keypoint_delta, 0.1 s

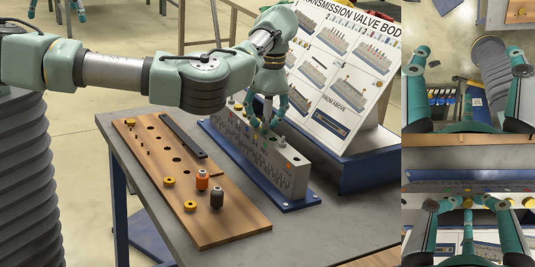R 170 526 1029, 0 100 0, 9 0 100, 25, tips 0 -21 146, 18 10 146, -18 10 146. L -369 364 1354, 0 100 0, 79 0 -61, 142, tips 0 82 147, 71 -41 147, -71 -41 147. Base. Camera 644, 2 48 88, 100 -4 0

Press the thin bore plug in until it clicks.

R500499500t500500500i500500500m500500500 L500500500500500500500500500 B500500500
